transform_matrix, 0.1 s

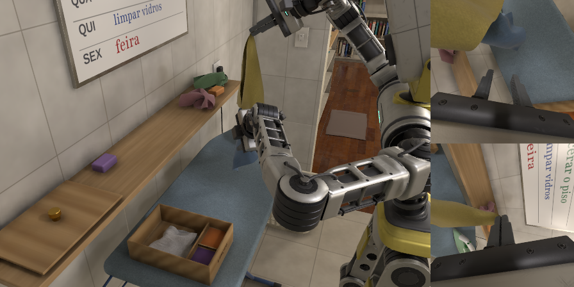R 472 -59 1429, 84 -8 -53, 53 -1 85, 1. L 481 52 1131, 45 -56 -70, -39 58 -71, 35. Base. Camera 236 941 1653, 30 -81 -50, -94 -33 -2
right matrix: 0.072 0.534 0.842 0.472 0.997 -0.011 -0.078 -0.059 -0.032 0.845 -0.533 1.429; gripper: 0.001
left matrix: -0.804 -0.391 0.447 0.481 -0.593 0.580 -0.559 0.052 -0.041 -0.714 -0.698 1.131; gripper: 0.035
base: 0.000 0.000 0.000

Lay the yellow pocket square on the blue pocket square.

right matrix: 0.072 0.533 0.843 0.471 0.997 -0.012 -0.078 -0.059 -0.031 0.846 -0.533 1.429; gripper: 0.000
left matrix: -0.804 -0.391 0.448 0.477 -0.593 0.580 -0.559 0.056 -0.041 -0.715 -0.698 1.137
